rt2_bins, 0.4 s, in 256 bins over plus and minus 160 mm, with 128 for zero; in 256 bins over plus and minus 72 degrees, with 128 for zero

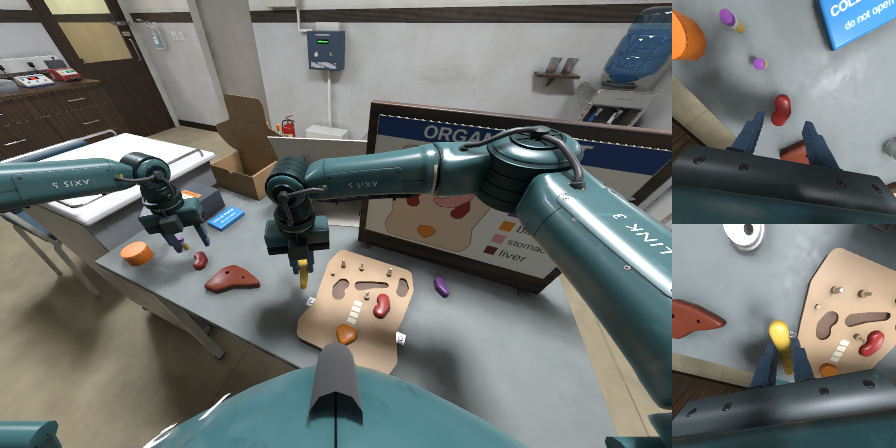R 407 70 104, 1 1 -100, 14 -99 0, 20. L 505 367 70, 1 0 -100, 34 -94 0, 54. Base. Head 0 42. Camera 113 0 491, 74 0 -67, 0 -100 0

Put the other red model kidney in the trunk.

0 132 67 125 127 129 197 217 128 128 128 128 128 128 130 128 128 128 128 128
